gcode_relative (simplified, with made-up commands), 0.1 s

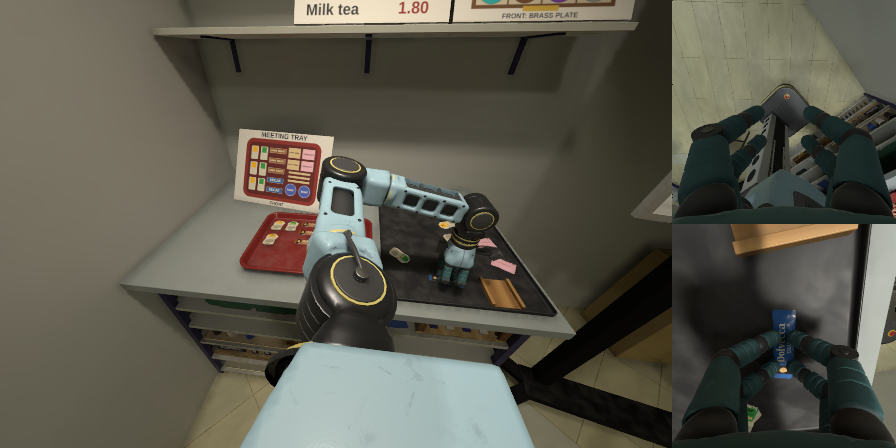R -197 -532 818, 0 0 -100, 16 99 0, 6, tips 19 -11 130, 19 11 129, -19 10 129, -19 -12 129. L 264 289 1070, 0 0 -100, 71 -70 0, 40, tips 19 28 131, 19 -28 131, -19 -28 131, -19 28 131. Base. Head -83 37. Camera 61 -87 1315, 10 -79 -60, -99 -12 0

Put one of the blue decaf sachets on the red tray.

T1 G91 G1 X-0.1 Y-0.2 Z3.5 A0.0 B0.0 C0.0 S0.6
T2 G91 G1 X0.0 Y0.0 Z0.0 A0.0 B0.0 C0.0 S39.8
